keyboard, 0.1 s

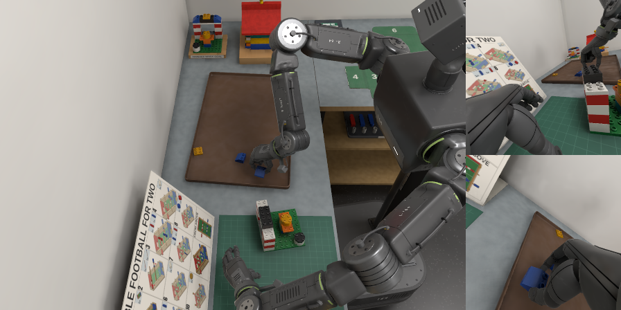R 44 1029 726, 0 100 0, -92 0 38, 16, tips 13 18 104, 13 57 105, 5 36 61, -8 34 55, -18 33 49. L -10 1028 408, 20 81 55, 66 30 -69, 81, tips 13 10 103, 18 -89 104, 3 -90 105, -11 -90 102, -24 -88 86. Base. Camera 1093, -4 79 61, 100 5 0

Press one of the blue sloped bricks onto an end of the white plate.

R> d1 r13 s19 q2 x16 thumb 0 2 -1 index 0 -2 -1 middle 0 0 -1 ring 0 0 -1 little 1 0 -1
